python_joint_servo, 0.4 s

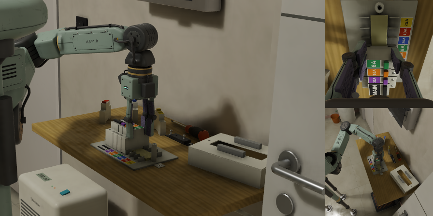R joints -40 103 71 122 -112 -99 24, 568 -155 71, 0 0 -100, -93 36 0, 43. Torso joints 618. Base. Camera -564 -897 543, 82 49 -29, 52 -85 3
arm.servo_j([-0.690, 1.795, 1.231, 2.136, -1.949, -1.728, 0.421])
arm.gripper.move(0.043)
torso.move(0.618)
base.move(0.000, 0.000, 0.000)

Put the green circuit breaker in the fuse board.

arm.servo_j([-0.691, 1.774, 1.258, 2.149, -1.920, -1.713, 0.419])
arm.gripper.move(0.032)
